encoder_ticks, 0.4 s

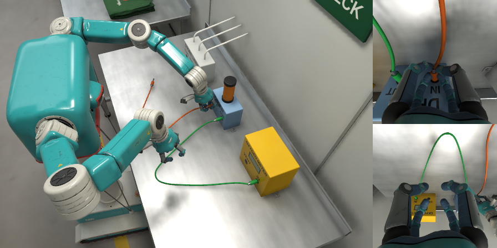R joints 132 91 -122 132 99 -63 5, 383 -315 223, 29 4 -96, 56 81 20, 38, tips 0 -25 123, 26 0 123, 0 26 123, -26 0 123. L joints 97 8 -100 48 -85 64 -159, 590 -8 54, 29 4 -96, -74 64 -20, 11, tips 0 8 121, 12 0 122, 0 -16 122, -14 0 122. Torso joints 460. Base. Camera 327 -851 1107, 11 58 -80, 98 -20 -1
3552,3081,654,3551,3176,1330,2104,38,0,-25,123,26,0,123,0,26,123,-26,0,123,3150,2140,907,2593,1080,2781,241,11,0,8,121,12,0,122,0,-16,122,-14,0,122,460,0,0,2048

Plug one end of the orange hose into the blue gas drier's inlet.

3548,3075,654,3544,3177,1333,2101,38,0,-25,123,26,0,123,0,26,123,-26,0,123,3146,2132,896,2561,1058,2762,231,0,0,-21,93,-30,0,77,0,27,79,27,0,79,460,0,0,2048
